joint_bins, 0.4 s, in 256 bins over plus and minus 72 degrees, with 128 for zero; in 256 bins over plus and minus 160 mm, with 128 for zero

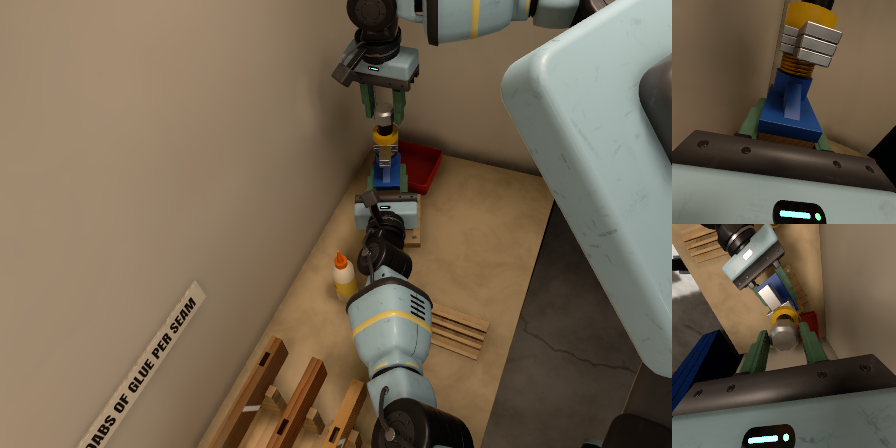R joints 136 20 -120 51 120 -89 106, 640 -234 318, 0 -1 -100, 99 16 -1, 42. L joints 78 -8 -70 48 -1 9 51, 638 -228 176, 51 -86 0, -86 -51 2, 46. Torso joints 444. Base. Camera 238 327 903, 45 -43 -78, -80 -58 -13

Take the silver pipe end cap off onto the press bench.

127 128 130 128 127 128 123 60 128 128 128 128 128 128 128 78 128 128 128 128
